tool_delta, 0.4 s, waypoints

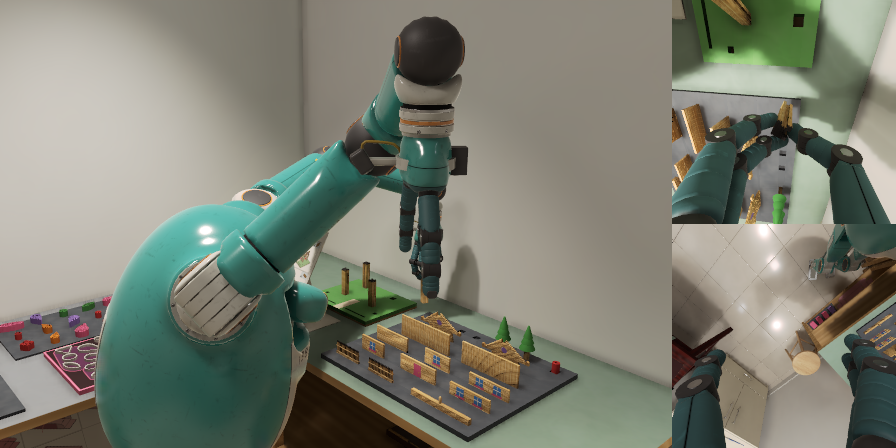R 100 264 748, 0 100 0, -1 0 100, 126, tips 0 -75 146, 12 74 147, -12 74 147. L 246 657 1748, -4 100 -8, 76 8 64, 2, tips 0 11 145, 12 -14 147, -12 -2 144. Base. Camera 789, 0 28 96, 100 0 0

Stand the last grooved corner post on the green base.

R500500500 L543505498502491428498t500493497i500509497m500500500 B500500500
